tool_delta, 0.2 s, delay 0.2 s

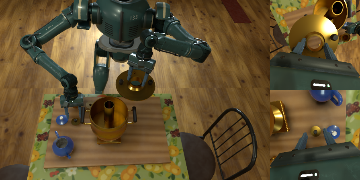R -224 1067 639, 6 94 -33, -99 0 -17, 54. L 80 800 679, -15 95 -27, -90 -2 43, 62. Base. Camera 1152, 7 79 61, 100 -9 0

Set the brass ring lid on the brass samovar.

R500500499500500500500 L588541516500501500490
